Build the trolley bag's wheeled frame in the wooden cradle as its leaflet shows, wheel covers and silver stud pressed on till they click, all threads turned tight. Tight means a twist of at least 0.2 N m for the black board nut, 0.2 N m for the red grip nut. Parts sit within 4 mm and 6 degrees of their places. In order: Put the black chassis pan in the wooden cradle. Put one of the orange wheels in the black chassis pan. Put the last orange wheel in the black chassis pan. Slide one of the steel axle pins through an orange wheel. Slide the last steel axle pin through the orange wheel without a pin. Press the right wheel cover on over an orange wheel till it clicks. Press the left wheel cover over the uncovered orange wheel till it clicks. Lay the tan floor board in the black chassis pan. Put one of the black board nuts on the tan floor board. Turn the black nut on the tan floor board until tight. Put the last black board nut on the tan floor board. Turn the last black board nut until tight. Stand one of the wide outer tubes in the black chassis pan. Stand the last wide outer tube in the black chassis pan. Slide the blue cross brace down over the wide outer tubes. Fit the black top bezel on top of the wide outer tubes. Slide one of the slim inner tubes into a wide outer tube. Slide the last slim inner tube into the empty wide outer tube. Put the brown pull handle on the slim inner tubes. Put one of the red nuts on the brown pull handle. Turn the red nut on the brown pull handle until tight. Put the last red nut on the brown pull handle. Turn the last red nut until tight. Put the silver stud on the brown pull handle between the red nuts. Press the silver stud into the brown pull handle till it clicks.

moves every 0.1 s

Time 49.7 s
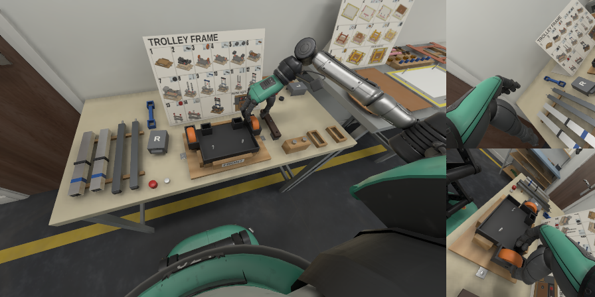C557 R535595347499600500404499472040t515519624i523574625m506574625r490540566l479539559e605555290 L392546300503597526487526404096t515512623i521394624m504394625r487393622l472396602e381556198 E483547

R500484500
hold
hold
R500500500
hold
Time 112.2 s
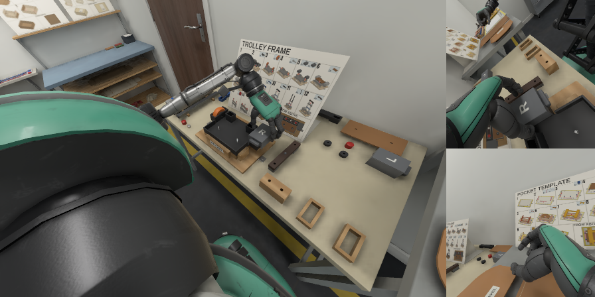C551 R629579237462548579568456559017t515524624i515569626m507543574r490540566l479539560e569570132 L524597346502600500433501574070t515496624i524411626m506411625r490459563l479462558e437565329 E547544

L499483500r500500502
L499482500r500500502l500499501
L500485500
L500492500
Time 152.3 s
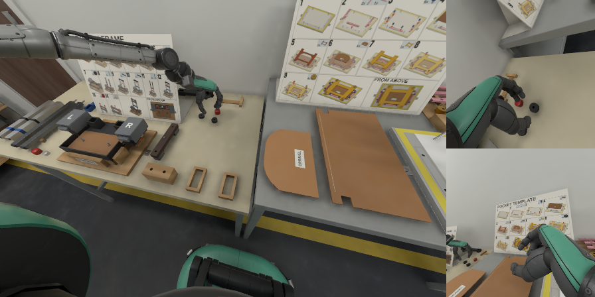C553 R603553298425547546525456586017t515524624i515569626m507543574r490540566l479539560e601585193 L484590366500600500415500447038t515479624i523427625m507426625r490459566l479461560e410511297 E514540

hold
hold
L502507500
L504519500500501500500
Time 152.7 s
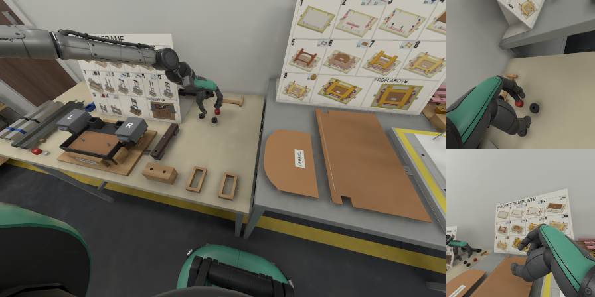C553 R603553298425547546525456586017t515524624i515569626m507543574r490540566l479539560e601585193 L484591366500600501415501447038t515479624i523427625m507426625r490459566l479461560e411511297 E514540

L505527500
L504525500501501500500
L503520499
L501518499
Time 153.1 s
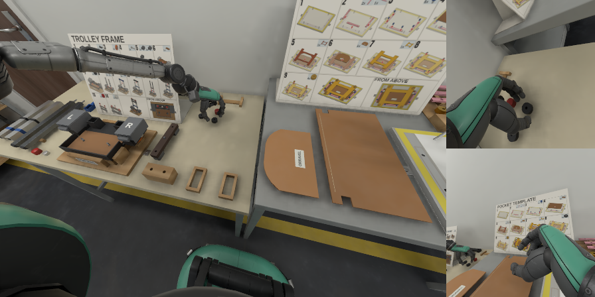C553 R603553298425547546525456586017t515524624i515569626m507543574r490540566l479539560e601585192 L486601366500600501414501448038t515479624i523427625m507426625r490459566l479461560e413515299 E514540

L500513500
hold
hold
Lt500499500
Lt500494500i500504500m500505500
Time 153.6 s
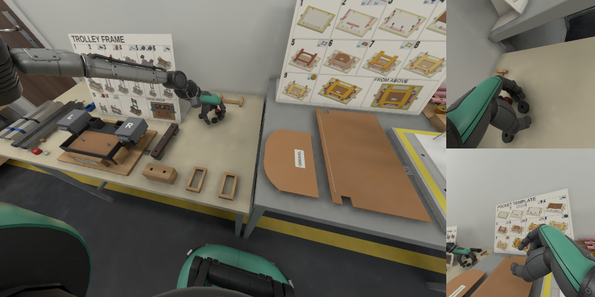C553 R603553298425547546525456586017t515524624i515569626m507543574r490540566l479539560e601585193 L486604366500600501414501448038t515479624i523427625m507426625r490459566l479461560e414517300 E514540

hold
Lt500495500i500504500m500505500
Lt500497500i500504500m500504500
Lt500499500i500501500m500501500
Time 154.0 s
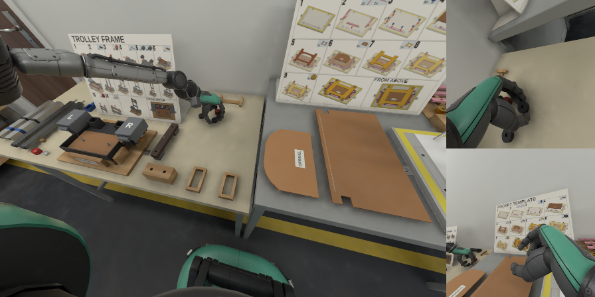C553 R603553298425547546525456586017t515524624i515569626m507543574r490540566l479539560e601585193 L486604366500600501414501448025t515473625i523432625m507433625r490459566l479461560e414517300 E514540

Lt500491498i500504499m500504499r500500498l500500499
Lt501483495i499507498m499507497r500500497l501500497
Lt501482494i499508498m499508497r500500497
Lt501491498i499505499m500505499r500500497l501499497
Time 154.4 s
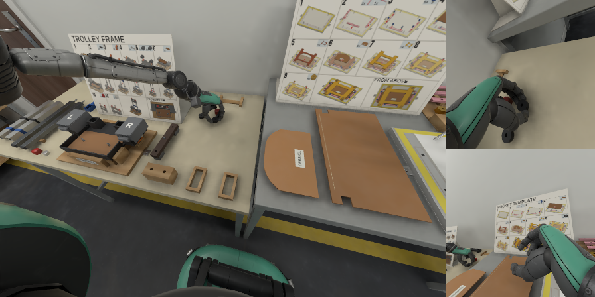C553 R603553298425547546525456586017t515524624i515569626m507543574r490540566l479539560e601585193 L486604366500600501414501448017t515467623i523434625m506435624r490459563l479461557e413517300 E514540

Lt501493498i499506499r500500497
Lr500500497l500500498
L500499500t500494499i500504500m500503499r500500497l500500498
Lt501487496i500507498m500506497l500500498
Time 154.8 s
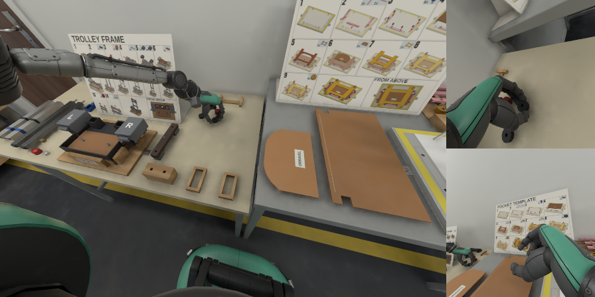C553 R603553298425547546525456586017t515524624i515569626m507543574r490540566l479539560e601585193 L486604366500600501414501448018t516469624i523434625m506436625r490460560l479460554e413517300 E514540

Lt501481494i499510497m499508497r500499497l500499498
Lt501482494i499509497l500499498
L500499499t501482494i499510497m500509497
L500496499m500508497r500499499l500499499
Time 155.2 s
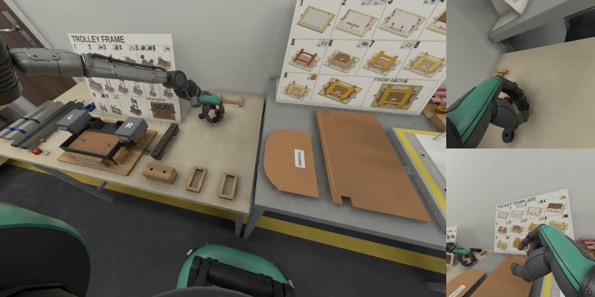C553 R603553298425547546525456586017t515524624i515569626m507543574r490540566l479539560e601585193 L486604366500600501414501448017t515468624i524435625m506436625r490459557l478459552e413517300 E514540

L500492500t501483494l500499499
L500487500t501484495i498509498r499499499
L500484500t501485495m500507498r499499499
L500483500i498508498
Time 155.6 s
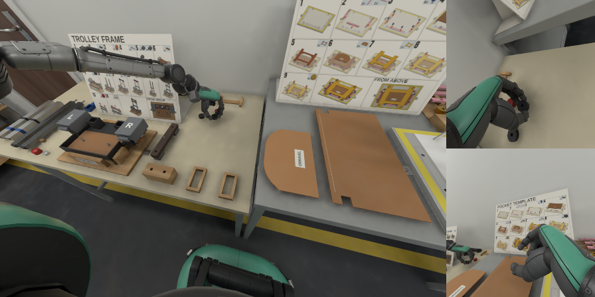C553 R603553298425547546525456586017t515524624i515569626m507543574r490540566l479539560e601585193 L486599366500600501414501448017t515468624i524435625m506436625r490457556l478458551e413515299 E514540

L500483500t501486496
L500487500t501487496m500506497
L500493500t501488497i499507498m500506498
Lt501489497m500505498
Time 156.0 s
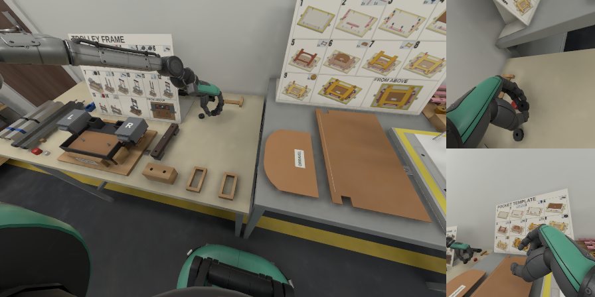C553 R603553298425547546525456586017t515524624i515569626m507543574r490540566l479539560e601585193 L486594366500600501414501448018t515468624i523435625m506436625r490457556l478458551e412513298 E514540

Li499506498
Lt501489497m500504498
L498498499499499499500t501490497
L489490495498496497500e489495492
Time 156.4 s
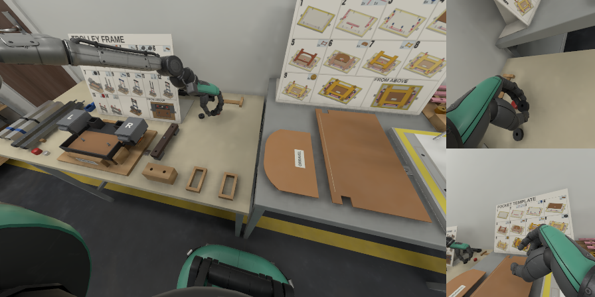C553 R603553298425547546525456586017t515524624i515569626m507543574r490540566l479539560e601585193 L485594366501600500415501448018t515469624i523435625m507436625r490457556l478458551e412513298 E514540

L479481492497491494500t501489497e478490483
L470472488496487492500t501487496m500505498
L465469486494485491500i499507498
L463466486494485490500
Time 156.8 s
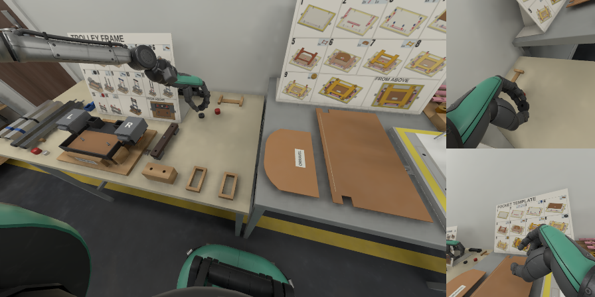C553 R603553298425547546525456586017t515524624i515569626m507543574r490540566l479539560e601585192 L473583361513599496426507433018t515468624i523435625m507436625r490457556l478458551e400509288 E514540

L462467485493485490500t501487496m499506498
L462467485493484490500
L462466485493484490500
L463466485493484490500
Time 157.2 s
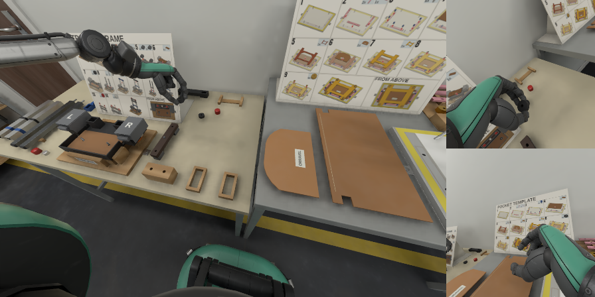C553 R603553298425547546525456586017t515524624i515569626m507543574r490540566l479539560e601585193 L458569355528596492444510418017t515468624i523435625m506436625r490457556l478458551e385512273 E514540

L463466485493485490500
L464467485493485490500
L464467485493485491500e488574477
L463468485493485491500e498569483
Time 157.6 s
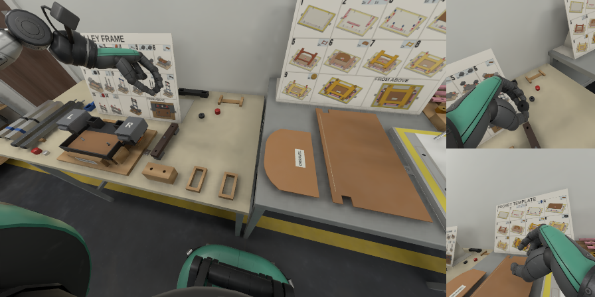C553 R603553298425547546525456586017t515524624i515569626m507543574r490540566l479539560e601585193 L444556349544590492464509407017t515468624i523435625m506436625r490457556l478458551e376536260 E514540

L461469486493484492500e503551487
L462473485493483493500e504535488
L464479485494482496500
L467489486494482499500
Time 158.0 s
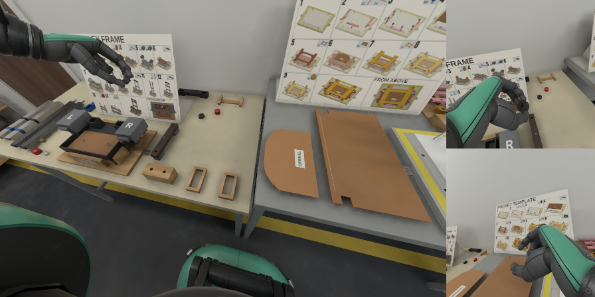C553 R603553298425547546525456586017t515524624i515569626m507543574r490540566l479539560e601585193 L430546343554584497488504401017t515468624i523435625m506436625r490457556l478458551e378554255 E514540

L470500487494482502500
L475510489494482506500
L479516490494482509500
L482519491494483510500
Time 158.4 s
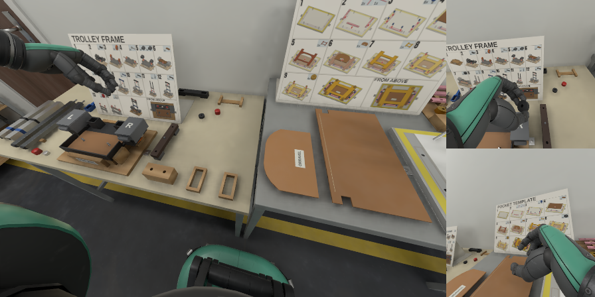C553 R603553298425547546525456586017t515524624i515569626m507543574r490540566l479539560e601585193 L421551339547588503513497401017t515468624i523435625m506436625r490457556l478458551e379560250 E514540

L483521491495483510500
L483522491495483510500
L484521492495484511500
L484521492495484511500
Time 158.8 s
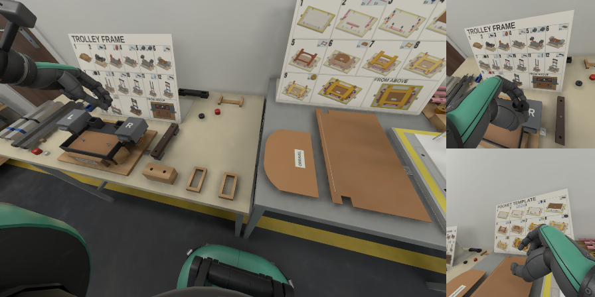C553 R603553298425547546525456586017t515524624i515569626m507543574r490540566l479539560e601585193 L414559336534594506536493407017t515468624i523435625m506436625r490457556l478458551e379562246 E514540

L484521492495484510500
L484522492495483510500
L484521492495483510500
L485521492495483510500
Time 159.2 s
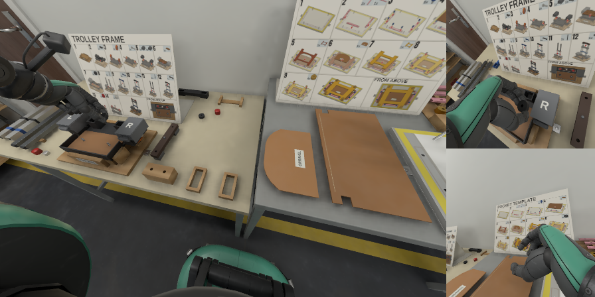C553 R603553298425547546525456586017t515524624i515569626m507543574r490540566l479539560e601585193 L407568333519598506558494419017t515468624i523435625m506436625r490457556l478458551e379562242 E514540

L484521492495484510500
L484522492495484510500
L485522492495484510500
L487522493496485509500e496490500
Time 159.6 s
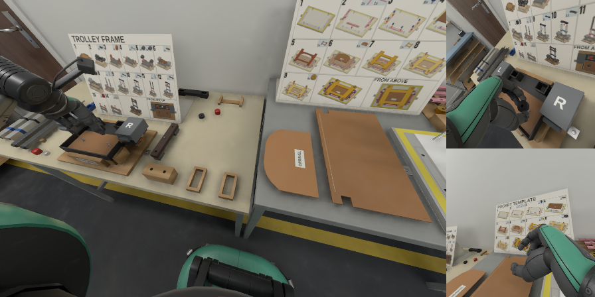C553 R603553298425547546525456586017t515524624i515569626m507543574r490540566l479539560e601585193 L400577329505600503575498434017t515468624i523435625m506436625r490457556l478458551e378560241 E514540

L489521495497488507500
L493522497498493504500t500487496m500505499
L496520498498497502500
L499513499
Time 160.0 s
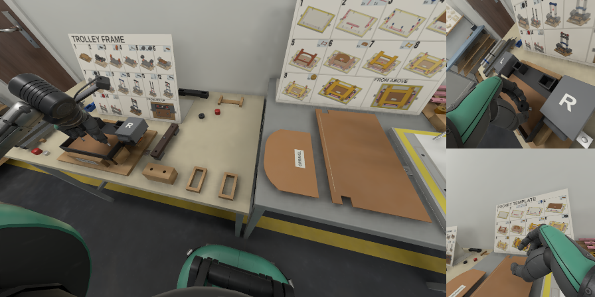C553 R603553298425547546525456586017t515524624i515569626m507543574r490540566l479539560e601585193 L397586328500600500581500441017t514468624i523435625m506436625r490457556l478458551e377559241 E514540

hold
Lt501488497
hold
Lt501489497m500505498
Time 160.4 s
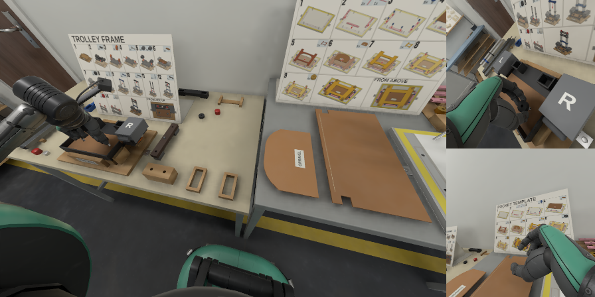C553 R603553298425547546525456586017t515524624i515569626m507543574r490540566l479539560e601585193 L397586328499600500581500441018t514468624i523435625m506436625r490457556l478458551e377559240 E514540

L500501500t501490497i500506498
L500503501t501491497m501504498
L499506501
L499508500501500500500i499505499m500503499
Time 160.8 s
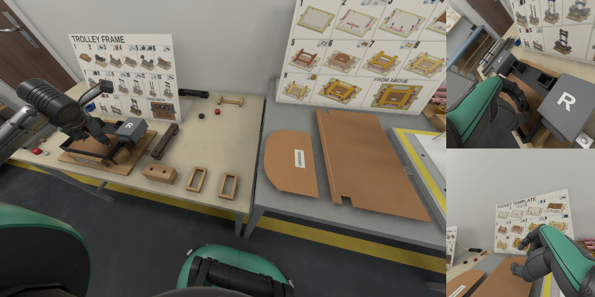C553 R603553298425547546525456586017t515524624i515569626m507543574r490540566l479539560e601585193 L397588329499600500581500441018t514469624i524436625m507436625r490457556l478458551e377559240 E514540

L500509500t501487496i499506498m499505498
L501509500t502485496i499507498m499506498
L500506500i499508498
Lt502485496m500507498
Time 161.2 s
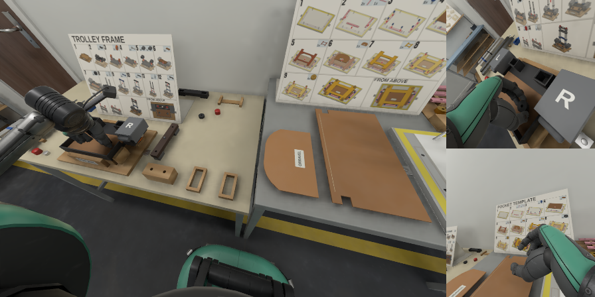C553 R603553298425547546525456586017t515524624i515569626m507543574r490540566l479539560e601585193 L397591329499600501581501441017t514468624i524435625m506436625r490457556l478458551e378560239 E514540

L500502500t502485495m500506498
Lt502486496
Lt502487496i499507498m500505498
L500502500499505499500t502488496i499506498
L500502500499525499500t502489497m500504499e503508477
L500502499500546499500
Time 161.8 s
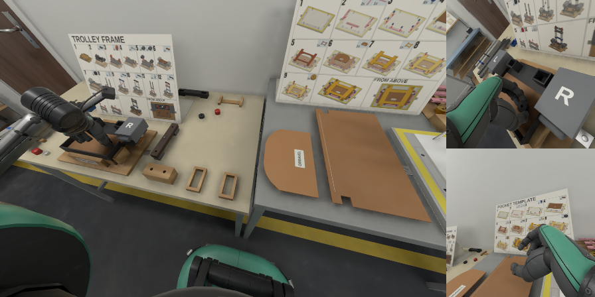C553 R603554298425547546525456586017t515524624i515569626m507543574r490540566l479539560e601585193 L397591329500600500573500432017t515469624i524436625m506437625r490457556l478458551e378561236 E514540

L499502498500558500500t502487496i499507498m500505498
L499502498500560500500t502486496i499508498
L499502499501560500500
L499502499501560499500t501490497i499506499m500504499
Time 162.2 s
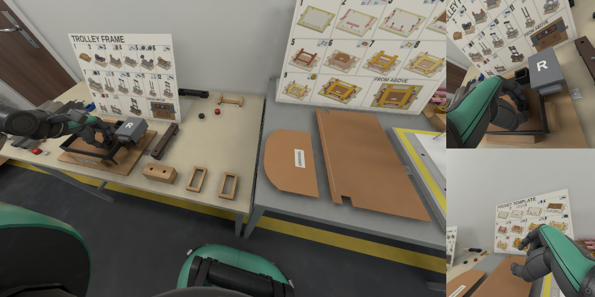C553 R603553298425547546525456586017t515524624i515569626m507543574r490540566l479539560e601585193 L396591328499600499502499400017t515468624i524435625m506436624r490457556l478458551e381565224 E514540

L498502500500561499500t500497500i500502500m500501500
L499501500500551499500t500501500i500500499m500499500
L500502500501510499500t500502500i500499500
L501502500500468500500t500502500i500498500m500498500e503502484
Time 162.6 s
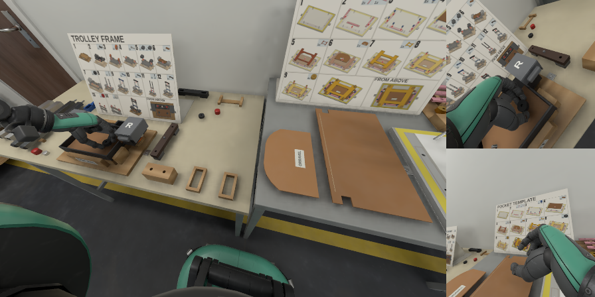C553 R603553298425547546525456586017t515524624i515569626m507543574r490540566l479539560e601585192 L396591328500600500447500415020t515470624i524433625m506435625r490457556l478458551e379563228 E514540

L501500499500445500500t500502500i500498500m500498500
L502499499500441500500t501503500i500497500m500497500
L501499501501440500500i500499500
L501499502501440501500t500499500i500502500m500503500r501502510l501503509
